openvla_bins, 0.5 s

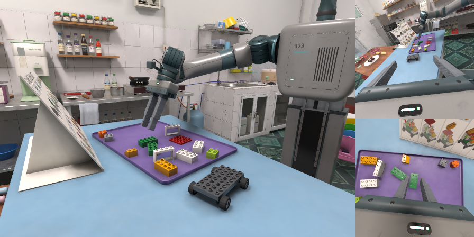R -106 24 754, -35 94 -3, -62 -21 76, 39. L 445 -51 318, -83 21 52, 52 -5 85, 128. Base. Camera 1135, 1 -97 -26

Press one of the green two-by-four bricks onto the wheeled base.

128 159 135 128 128 128 77 128 128 128 128 128 128 255 128 128 128
